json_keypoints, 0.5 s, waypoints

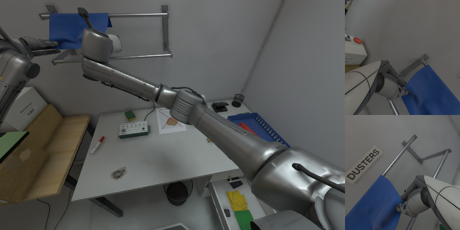R 822 170 1329, 75 63 -18, 61 -78 -15, 0, tips 17 42 135, 24 52 135, 6 52 136, -11 51 131. L 825 361 1327, 74 -65 -18, -63 -76 15, 0, tips 18 -45 135, 26 -54 136, 6 -55 135, -11 -52 131. Base. Head -11 43. Camera 139 -13 1476, 71 -15 -68, -20 -98 0
{"right": {"points": [731.2, 94.4, 1350.6, 815.5, 177.9, 1330.2, 827.8, 162.4, 1327.1], "thumb": [17.0, 41.9, 134.9], "index": [24.4, 52.4, 135.1], "middle": [5.6, 52.2, 136.0], "ring": [-11.1, 51.4, 131.3]}, "left": {"points": [735.5, 438.6, 1347.8, 818.2, 353.3, 1328.3, 830.8, 368.6, 1325.3], "thumb": [17.6, -45.1, 134.9], "index": [25.7, -54.3, 135.8], "middle": [6.3, -54.8, 135.1], "ring": [-11.1, -51.7, 130.9]}, "base": [0.0, 0.0, 0.000], "head": [-0.200, 0.749]}

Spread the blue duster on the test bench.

{"right": {"points": [669.9, 88.9, 1347.4, 753.4, 172.6, 1324.4, 765.7, 157.0, 1320.8], "thumb": [20.9, 73.8, 120.1], "index": [20.4, 35.5, 127.5], "middle": [5.5, 42.8, 131.0], "ring": [-11.1, 51.6, 131.3]}, "left": {"points": [674.5, 436.3, 1347.3, 756.0, 350.4, 1325.2, 768.6, 365.6, 1321.7], "thumb": [21.3, -76.5, 119.4], "index": [20.1, -36.0, 127.2], "middle": [5.6, -45.4, 130.1], "ring": [-11.1, -52.0, 130.9]}}
